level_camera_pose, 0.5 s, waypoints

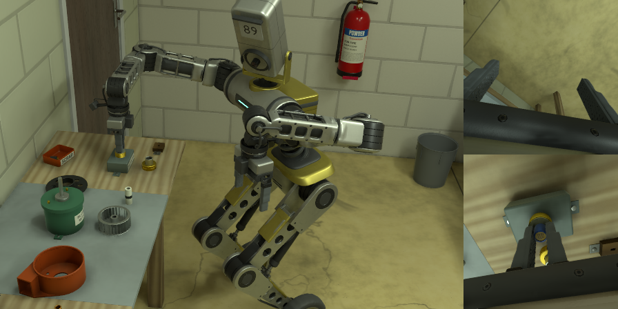R -317 957 1677, 0 100 0, 8 0 100, 16. L 88 843 1260, 0 100 0, 50 0 -87, 110. Base. Camera 1028, 2 50 87, 100 -5 0
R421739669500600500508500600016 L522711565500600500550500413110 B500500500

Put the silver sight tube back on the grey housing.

R421738669500600500508500600042
